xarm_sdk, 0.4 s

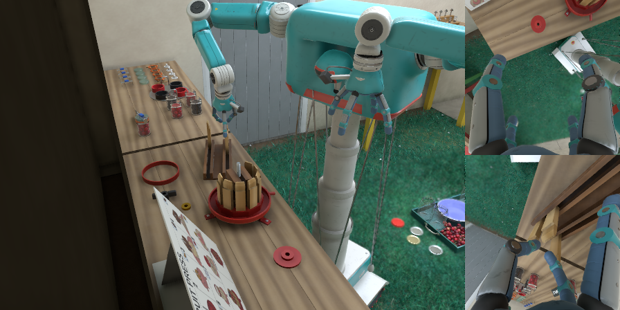R 253 -379 978, -20 -21 -96, 73 -69 0, 13, tips 0 -13 123, 96 0 109, 0 13 123, -96 0 108. L 399 242 1244, 1 1 -100, 0 -100 -1, 126, tips 0 73 123, 73 0 123, 0 -73 123, -73 0 123. Base. Camera 1166 615 1664, -58 -61 -53, -71 70 -3
right.set_servo_cartesian([253.2, -379.4, 978.5, -180.0, 16.9, 46.6])
right.set_gripper_position(88)
right.move_thumb(0.0, -13.2, 122.9)
right.move_index(95.8, 0.0, 109.0)
right.move_middle(0.0, 13.3, 123.2)
right.move_ring(-96.0, 0.0, 108.2)
left.set_servo_cartesian([399.4, 242.1, 1244.5, -179.7, -0.6, 0.0])
left.set_gripper_position(850)
left.move_thumb(0.0, 72.7, 123.1)
left.move_index(72.8, 0.0, 123.1)
left.move_middle(0.0, -72.8, 123.1)
left.move_ring(-72.8, 0.0, 123.1)
base.move(0.0, 0.0, 0.0)

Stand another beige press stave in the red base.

right.set_servo_cartesian([253.4, -379.0, 968.3, -180.0, 16.9, 46.6])
right.set_gripper_position(103)
right.move_thumb(0.0, -15.2, 122.9)
right.move_index(95.8, 0.0, 108.4)
right.move_middle(0.0, 15.3, 123.1)
right.move_ring(-96.0, 0.0, 108.1)
left.set_servo_cartesian([399.6, 242.2, 1244.4, -179.7, -0.6, 0.0])
base.move(0.2, 0.0, 0.0)
